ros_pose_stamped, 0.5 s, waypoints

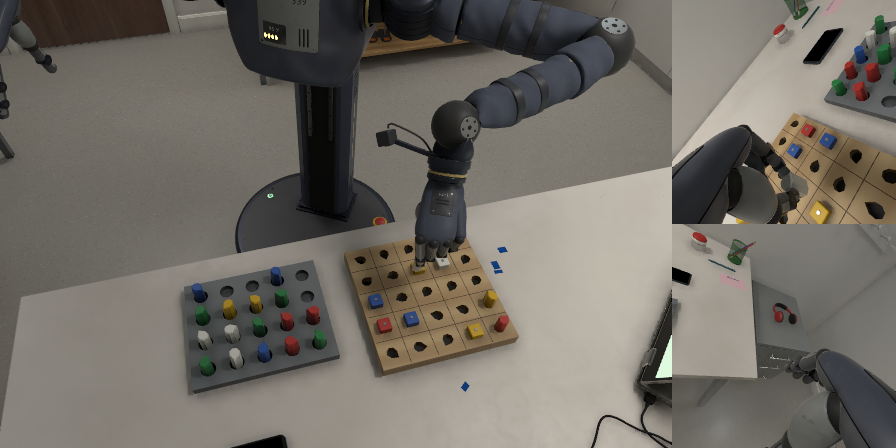R 475 -294 1062, 0 0 -100, 100 0 0, 96, tips 15 -12 123, 21 106 124, 4 106 125, -13 107 122, -28 104 102. L 441 348 849, 0 0 -100, -99 -11 0, 4, tips 15 -34 124, 16 -61 125, 7 -45 63, -10 -43 56, -22 -42 51. Camera 944 346 1526, -60 -18 -78, -30 96 1
right_pose: {position: {x: 0.4747, y: -0.2942, z: 1.0621}, orientation: {x: -0.707, y: -0.707, z: 0.000, w: 0.001}}
right_gripper: {position: 0.0960}
right_thumb: {thumb_x: 0.0149, thumb_y: -0.0120, thumb_z: 0.1231}
right_index: {index_x: 0.0211, index_y: 0.1056, index_z: 0.1242}
right_middle: {middle_x: 0.0039, middle_y: 0.1063, middle_z: 0.1253}
right_ring: {ring_x: -0.0125, ring_y: 0.1067, ring_z: 0.1216}
right_little: {little_x: -0.0281, little_y: 0.1044, little_z: 0.1022}
left_pose: {position: {x: 0.4406, y: 0.3478, z: 0.8486}, orientation: {x: 0.746, y: -0.666, z: 0.000, w: 0.001}}
left_gripper: {position: 0.0042}
left_thumb: {thumb_x: 0.0154, thumb_y: -0.0338, thumb_z: 0.1239}
left_index: {index_x: 0.0155, index_y: -0.0608, index_z: 0.1247}
left_middle: {middle_x: 0.0066, middle_y: -0.0453, middle_z: 0.0626}
left_ring: {ring_x: -0.0102, ring_y: -0.0431, ring_z: 0.0557}
left_little: {little_x: -0.0218, little_y: -0.0417, little_z: 0.0511}

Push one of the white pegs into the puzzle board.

right_pose: {position: {x: 0.4748, y: -0.2944, z: 1.0620}, orientation: {x: -0.707, y: -0.707, z: 0.000, w: 0.001}}
left_pose: {position: {x: 0.4107, y: 0.4341, z: 0.8428}, orientation: {x: 0.853, y: -0.522, z: 0.000, w: -0.001}}
left_gripper: {position: 0.0000}
left_thumb: {thumb_x: 0.0168, thumb_y: -0.0465, thumb_z: 0.1197}
left_index: {index_x: 0.0175, index_y: -0.0490, index_z: 0.1206}
left_middle: {middle_x: 0.0066, middle_y: -0.0453, middle_z: 0.0625}
left_ring: {ring_x: -0.0105, ring_y: -0.0426, ring_z: 0.0559}
left_little: {little_x: -0.0214, little_y: -0.0416, little_z: 0.0511}
